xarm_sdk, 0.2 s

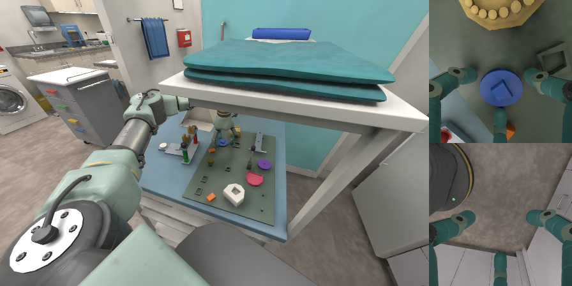R 234 -441 56, 0 0 -100, -3 -100 0, 70, tips 0 -43 147, 38 22 147, -37 21 147. L 574 327 24, 0 0 -100, 35 -94 0, 65, tips 0 41 147, 35 -20 147, -35 -21 146. Base. Head 34 40. Camera 95 47 479, 63 43 -65, 56 -83 0
right.set_servo_cartesian([233.6, -440.7, 56.4, 179.9, 0.1, -1.9])
right.set_gripper_position(421)
right.move_thumb(0.0, -42.9, 146.6)
right.move_index(37.8, 22.1, 146.9)
right.move_middle(-37.3, 21.5, 146.7)
left.set_servo_cartesian([573.9, 326.5, 23.6, -180.0, -0.1, 20.2])
left.set_gripper_position(389)
left.move_thumb(0.0, 40.8, 146.6)
left.move_index(35.1, -19.9, 146.9)
left.move_middle(-34.8, -20.6, 146.5)
base.move(0.0, 0.0, 0.0)
head.move(34.3, 40.1)

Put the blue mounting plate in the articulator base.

right.set_servo_cartesian([233.5, -440.8, 56.3, 179.9, 0.1, -1.9])
right.move_thumb(0.0, -43.0, 146.6)
right.move_index(37.3, 21.8, 146.3)
right.move_middle(-37.3, 21.6, 146.8)
left.set_servo_cartesian([574.0, 325.8, 22.0, -180.0, -0.1, 20.2])
left.set_gripper_position(378)
left.move_thumb(0.0, 38.9, 146.6)
left.move_index(33.1, -19.0, 146.8)
left.move_middle(-33.3, -19.6, 146.4)
